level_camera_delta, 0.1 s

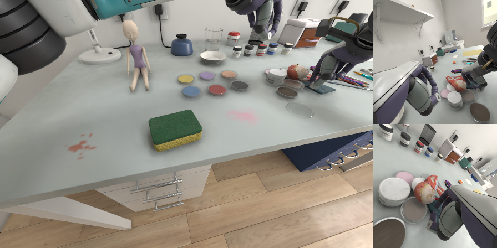R 384 198 349, 0 100 0, 56 0 83, 1, tips 18 33 104, 19 62 105, 7 37 86, -8 32 78, -18 33 70. L 228 83 395, 54 84 -3, -57 34 -75, 0, tips 17 -40 104, 20 -52 101, 7 -34 78, -8 -30 71, -17 -31 63. Camera 209, 0 73 68, 100 0 0

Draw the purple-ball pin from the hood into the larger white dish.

R500506499500507500501t500500500i500500500m500500500r500499499l501500500 L499501501t501498499i500502499m500500500r500500499l500500500
